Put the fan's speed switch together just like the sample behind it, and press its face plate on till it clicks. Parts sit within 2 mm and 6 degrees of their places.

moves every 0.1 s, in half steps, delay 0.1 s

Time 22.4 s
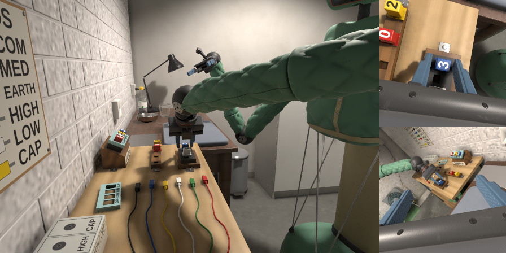C514 R510505556457523413421538549110e585606605 L494569452493582556599500513037e585494334

L498462502
L490462507
L467472519
L442488534e450506550
L420498550e429514574
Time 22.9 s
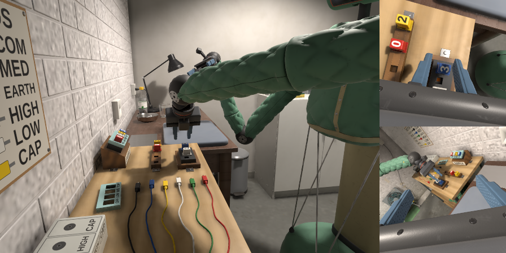C514 R510504556457523413421538549110e585606605 L489561455493582556599500513037e580491339

L408502557e426520584
Re500500496 L418508550502500502500e434528579
L437512537
L465508519
L488510507
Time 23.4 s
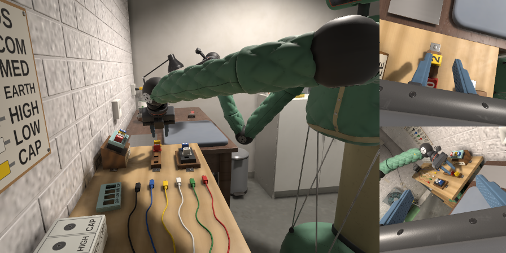C514 R510505556457523413421538549110e585605605 L468563468493582557599499513037e567496356

L498504500
L500498500
hold
hold
L502504498
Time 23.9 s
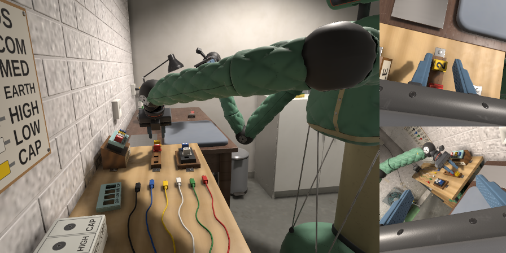C514 R510505556457523413421538549110e585605605 L467565469493582557599500513037e566496356

L502512498
L502516498
L504516498
L504514500
L502512500
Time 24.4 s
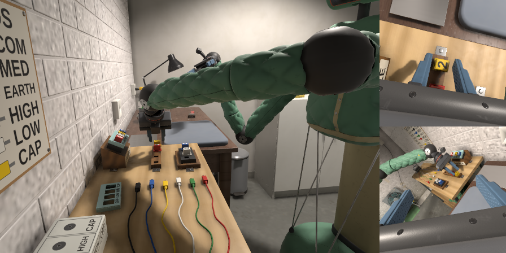C514 R510505556457523413421538549110e585605605 L467569468493582557599500513037e566499357

L502506500
L504502498
hold
L502498500500500500463
hold
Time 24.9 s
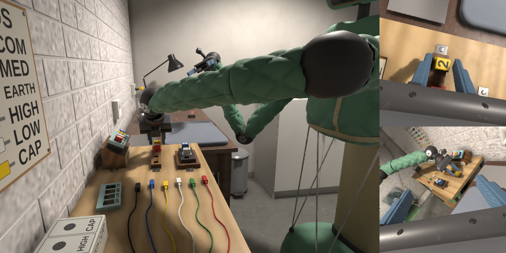C514 R510505556457523413421538549110e585605605 L467571468493582557599500513037e566500357

hold
L504496498
hold
hold
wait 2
L502484500
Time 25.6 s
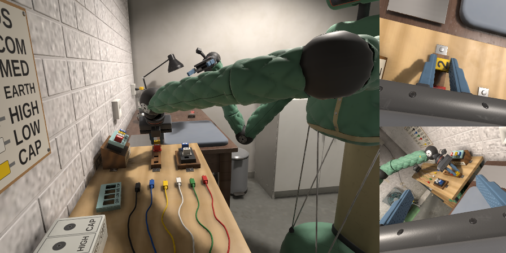C514 R510505556457523413421538549110e585605605 L467571469493582557599500513023e566500357

L504468498
L506448496
L511436491
L530442476
L553458458e533480457
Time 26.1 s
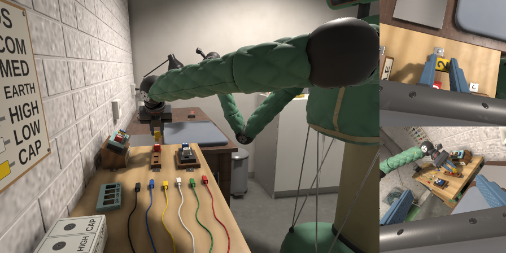C514 R510505556457523413421538549110e585605605 L470559466493582557599500513023e569493353

L576478440e553484436
L589492431
L591498429
L580502438
L557514456
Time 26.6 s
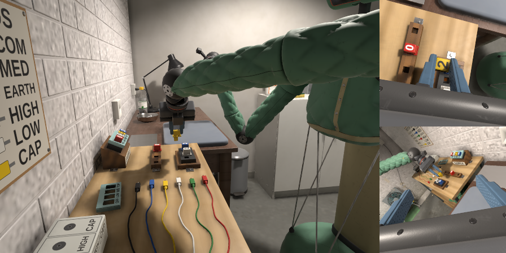C514 R510504556457523413421538549110e585605605 L490557450492582557599500513023e584490336

L532526476
L515528489
L506522496
L502510500
hold
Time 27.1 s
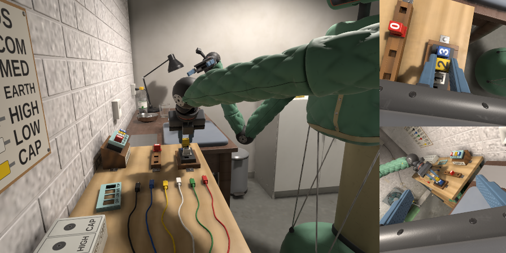C514 R510505556457523413421538549110e585605605 L495563445493582557599500513023e590493329

hold
hold
L504500498
L502504500e494504504
L502508500
L502508500
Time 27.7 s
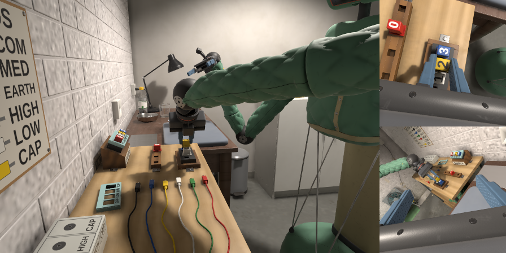C514 R510505556457523413421538549110e585605605 L496564445493582557599500513023e590493330

L502510498
L502512498
L502512500
L502512502
L502508500
